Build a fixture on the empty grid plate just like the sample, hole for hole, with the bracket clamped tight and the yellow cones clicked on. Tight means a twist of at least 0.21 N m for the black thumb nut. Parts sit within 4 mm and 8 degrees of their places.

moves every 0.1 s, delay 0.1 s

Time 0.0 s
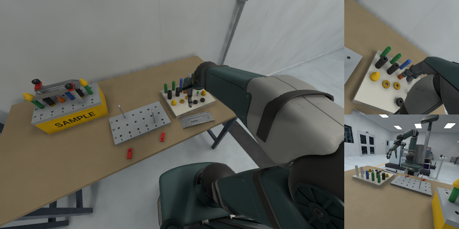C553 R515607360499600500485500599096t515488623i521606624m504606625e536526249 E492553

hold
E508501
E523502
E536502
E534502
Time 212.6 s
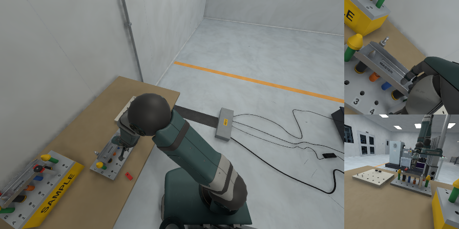C554 R419685318495600500413496549045t515506624i515587625m507544574e482554289 E500554

R511527455488509507500
R511528456488508506500
R511529456489508506500
R510528459489507506500
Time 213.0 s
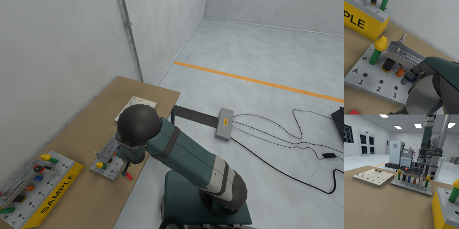C554 R423696299484598485421497561045t515506624i515587625m507544574e474561285 E500554

R509526465490506504500
R506521476493504503500
R504516485496502502500
R502510492
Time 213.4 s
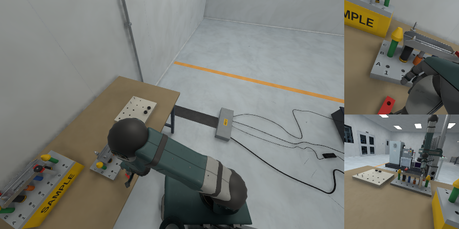C554 R426706288478595476425500566045t515506624i515587625m507544574e467569282 E500554

R500506496
hold
hold
hold
R502508500
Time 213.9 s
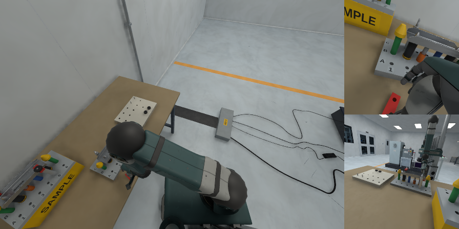C554 R426707287478594475425500566045t515506624i515587625m507544574e466571282 E500554

R502517500
R501521500
R500519500
R501512500
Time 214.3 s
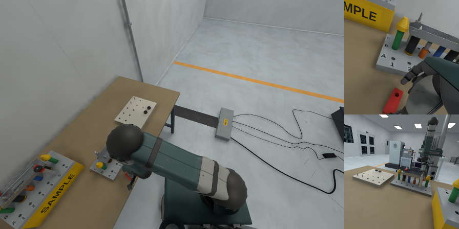C554 R426714287478594475425500566045t515506624i515587625m507544574e463578283 E500554

hold
hold
hold
Rt499504500i500494500
hold
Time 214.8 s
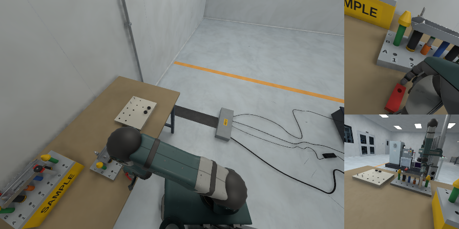C554 R426716287478594475425500566044t516506624i515587625m507544574e463579283 E500554

Ri500494500
Rt499504500i500495500
Rt500504500i500495500
Rt500505500i500495500
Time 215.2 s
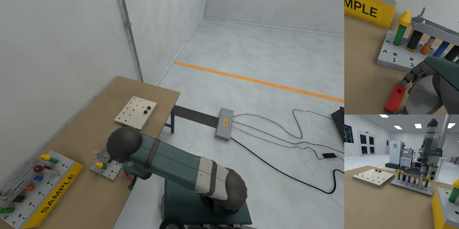C554 R426716287479594475425500566038t515508624i515579625m507544574e463579283 E500554

Rt500499500i500495500
Rt499500500i500500501
Rt499505500i500497500
Rt500510500i501494499m500500497
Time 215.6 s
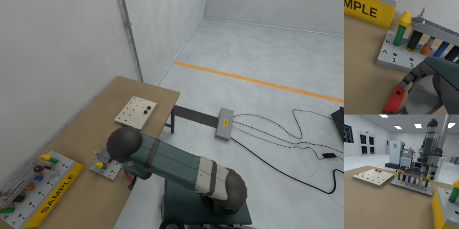C554 R426716287478594475425500566036t515509624i515576626m507544574e463579283 E500554

R500499500t501512499i501491498
R499493501m500500497
R498484502t500512499i501490499m500500497
R494475504500501500500m500500497
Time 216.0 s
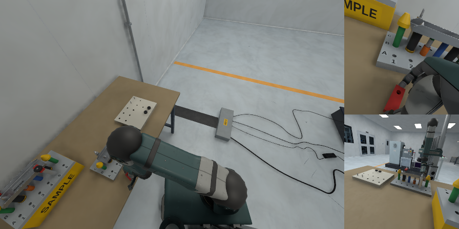C554 R426713287478594475425500566033t516511624i515576625m507544570e464576283 E500554

R487468507i501489498m500500497
R480462511500501500500t501511499m500500497
R475458514500501500500
R472456515500501500500m500500497
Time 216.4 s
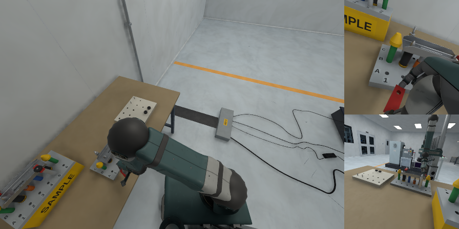C554 R418697291478594475426500567033t515511624i515575625m507544566e471563282 E500554

R471457517500501500500
R466462520500502500500
R461469522500502500500m500501498
R457477524500502500500
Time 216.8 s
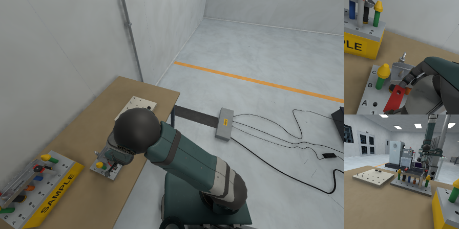C554 R404681299477594476427500569034t516511624i515575625m507544564e477555281 E500554

R455483526
R456488526500502500500
R460491524
R471499518
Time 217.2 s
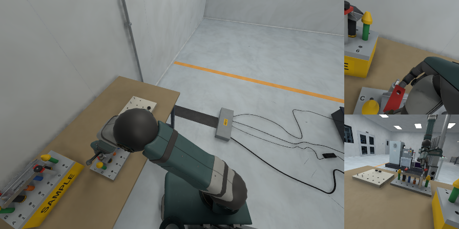C554 R385676310477594476429501570034t516511624i515575625m507545563e474560284 E500554

R482505512
R492507506
R497505503
hold
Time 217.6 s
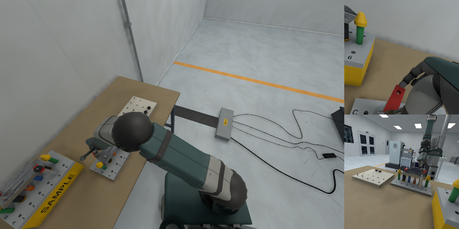C554 R380678313477594476429501571034t516511624i515575625m507545563e471565286 E500554

R500500501500500501500
hold
R501500500
R501500500500501501500
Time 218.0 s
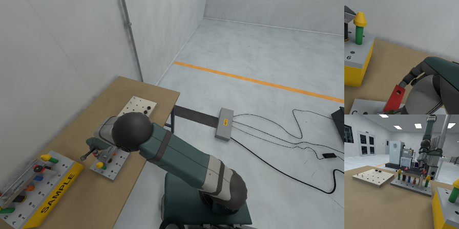C554 R380678313477594477429500571034t516511624i515575625m507545563e471565286 E500554

R499501500499503503500
R498502501498505505500
R499503501498504504500
R500503501
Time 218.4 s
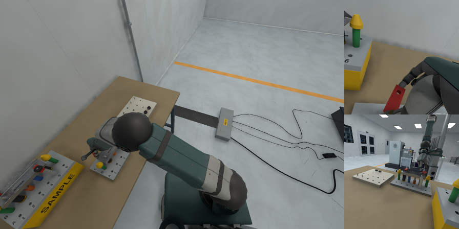C554 R379679313470592476433498574034t516511624i515575625m507545563e471566286 E500554

R500503500
R500503500
R500504500
R501505500
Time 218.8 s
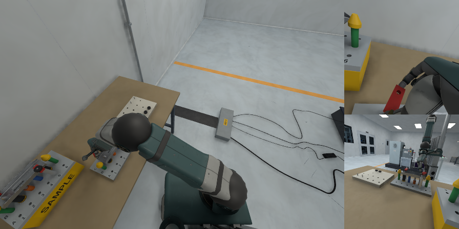C554 R379680313470592475433498574034t516511624i515575625m507545563e470567286 E500554

R501506500
R500506500
R500505500
R500505500
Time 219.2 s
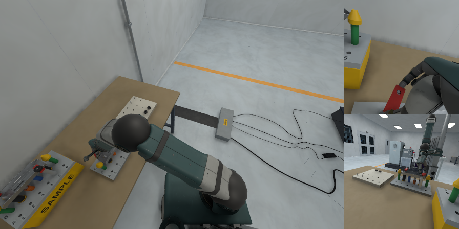C554 R379683313470592475433498574034t516511624i515575625m507545563e469569287 E500554

R500506500
R500506500
R500505500
R501505500
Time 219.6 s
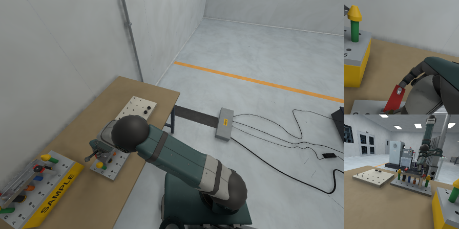C554 R379686313470592475433498574034t516511624i515575625m507545563e468570287 E500554

hold
hold
hold
R499500500503495496500
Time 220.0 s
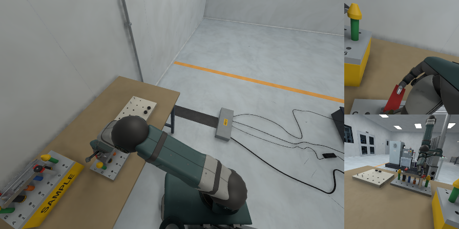C554 R379686313470592476433498574034t516511624i515575625m507545563e468571287 E500554

R499499500506490492500
R499499499507489491500
R499499499507489492500
R499499500507488494500
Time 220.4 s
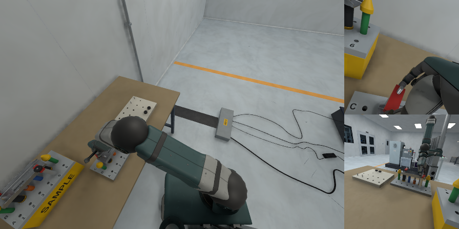C554 R379686313484597481422500563034t516511624i515575625m507545563e468571287 E500554

R500499500508488494500
R499500500507488495500
R499500499507489496500
R500499499507489496500
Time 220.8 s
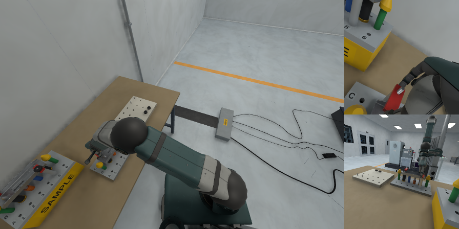C554 R379686314494599490413500549034t516511624i515575625m507545563e467572286 E500554

R500499500508488496500
R500500500508488497500
R500500499507489497500
R500500499504493498500
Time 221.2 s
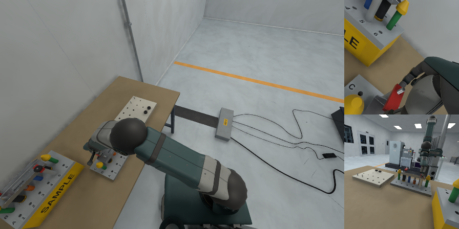C554 R379686314500600501406500533034t516512624i515575625m507545563e467572286 E500554

hold
hold
Rt501508499i500492499
Rt500503500i500497500
Rt500499500i500501500
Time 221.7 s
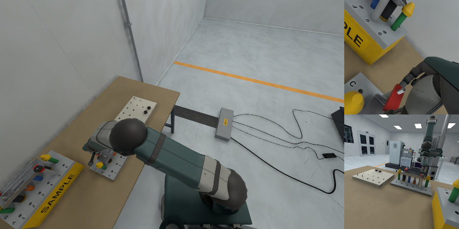C554 R379686314501600502405500531034t516511624i515576625m507545563e467572286 E500554

Rt500497500i501503500
Rt500495500i501505500
Rt499493500i500511500m500499505
Rt499497500i499509500m500498507
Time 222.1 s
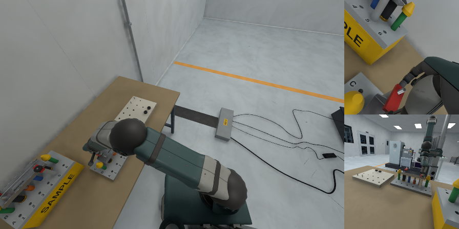C554 R379686314501600502405500531040t516507624i516580625m507545563e467572286 E500554

Ri500505500m500498507
R501498500t500502500m500500506
R501490501
R502481503500501500500t500501500m500501503
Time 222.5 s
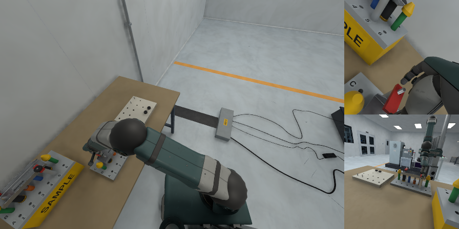C554 R379686314501600502405500531045t515506624i515587625m507543572e468571286 E500554

R507478511500502500500
R512481519500504500500
R515488524500505500500
R514493523500505500500
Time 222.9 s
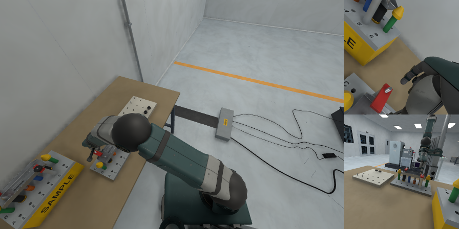C554 R383678320501600502406500535044t515506624i515587625m507544574e472565288 E500554

R509496515
R504499506
hold
hold
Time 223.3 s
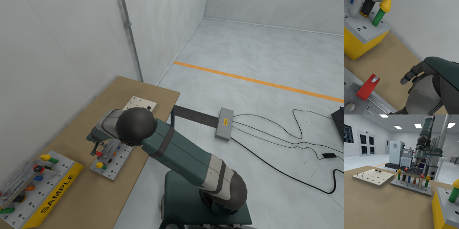C554 R386676325501600502408500538044t515506624i515587625m507544574e473564289 E500554

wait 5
Rt500499500i500501500m499500501
Rt500496501i502506501m499501512
Rt500489501i505510501m498509532
Rt500485499i506511500m499538546
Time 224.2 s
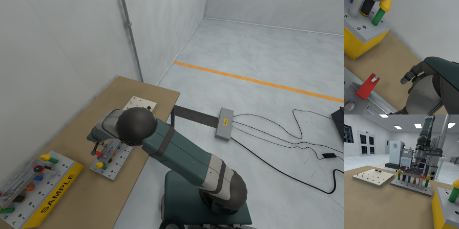C554 R386676325501600502408500538049t515503625i517592626m506543582e473564289 E500554

Rt500487498i506511498m501559536
Ri504508498m502544518
Rm502525502
Rm501511499
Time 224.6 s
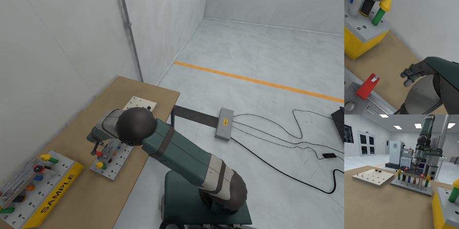C554 R386676325501600502408500538096t515489623i523605624m506598626e473564289 E500554

Rm500507499
hold
R504499506500501500500t500516501i500484501m500488500
R510498515500503500500m500488500
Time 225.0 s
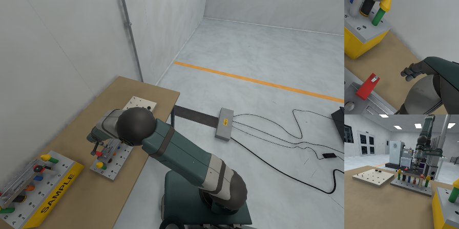C554 R386676325501600502408500538096t515489623i524605624m506605625e473564290 E500554

R517498527500506500500t500513500i500487500m500489500
R522498537499508500500t500511500i500488500m500488500
R526498544500509500500t500514500i500487500m500488500
R529498548500510500500t500507500i500494500m500488500
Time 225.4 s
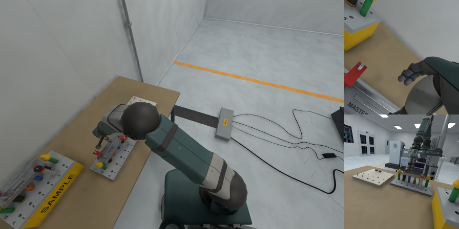C554 R393676337501600501412500547063t515508624i524584625m506588626e477563295 E500554

R531501549500510500500t500504500i500495500m500495500
R531506550500510500500t500503500m500495500
R531510550500510500500m500496500
R531511549500510500500t500501500m500498500
